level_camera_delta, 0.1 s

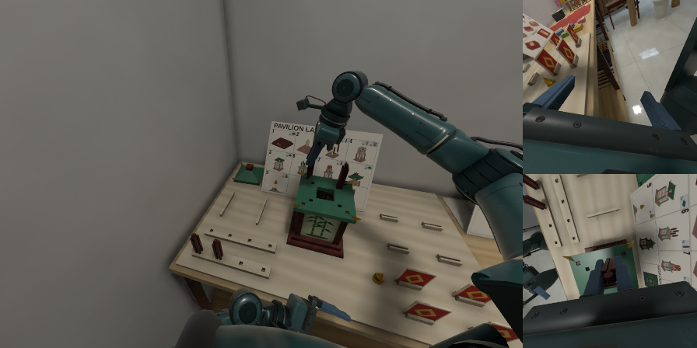R 144 308 466, -25 97 7, 28 0 96, 18. L 153 532 93, 90 39 -21, -41 55 -73, 110. Base. Camera 590, 0 62 79, 100 0 0

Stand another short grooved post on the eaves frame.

R517520504500500500482 B500500500
